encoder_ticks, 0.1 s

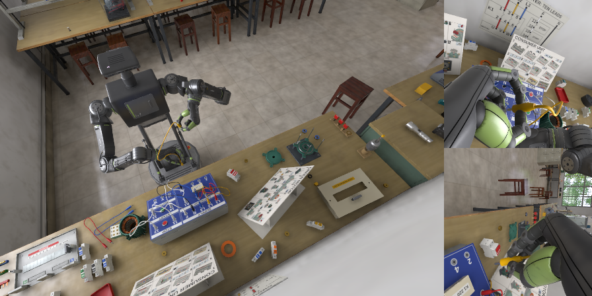R joints 59 16 -44 99 79 -74 -76, 487 70 1029, 56 40 -73, -58 81 1, 2, tips 14 37 124, 22 55 126, 4 54 125, -13 48 121, -28 50 109. L joints 72 51 -26 119 80 -80 100, 459 136 1255, 14 -88 -45, -96 -23 16, 0, tips 20 -35 106, 27 -55 107, 6 -45 63, -10 -43 56, -22 -42 51. Torso joints 410. Base. Camera 1064 92 2018, -47 19 -86, 44 89 -4
2714,2230,1543,3177,2941,1209,1179,2,14,37,124,22,55,126,4,54,125,-13,48,121,-28,50,109,2872,2624,1753,3404,2962,1133,3190,0,20,-35,106,27,-55,107,6,-45,63,-10,-43,56,-22,-42,51,410,0,0,2048

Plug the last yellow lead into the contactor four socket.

2709,2190,1511,3153,2893,1239,1188,0,16,51,119,21,45,122,5,49,123,-13,47,121,-28,50,109,2694,2713,1837,3412,3081,1218,3027,0,22,-46,101,21,-45,101,6,-45,63,-10,-42,56,-22,-42,51,410,0,0,2048
